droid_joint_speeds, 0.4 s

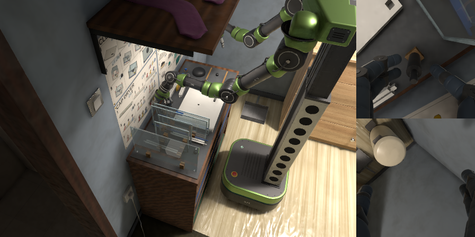R joints 27 29 66 -19 -112 7, 560 -566 918, 16 -51 -84, 82 -40 41, 126, tips 0 -75 146, 12 74 147, -12 74 147. L joints -7 29 60 -34 -66 -120, 683 199 871, -1 0 -100, 71 70 0, 41, tips 0 30 145, 12 -29 147, -12 -29 147. Torso joints 709. Base. Camera 185 1222 2105, 23 -60 -76, -93 -36 0

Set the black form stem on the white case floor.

[0.00, 0.00, 0.00, 0.00, 0.00, 0.00, 0.00, 0.000, 0.000, 0.000, 0.000, 0.000, 0.000, 0.000, 0.000, 0.000, 0.00, 0.00, -0.01, 0.00, 0.00, 0.01, 0.75, 0.000, -0.012, 0.001, 0.000, 0.013, 0.000, 0.000, 0.013, 0.000, 0.000, 0.000, 0.000, 0.000]
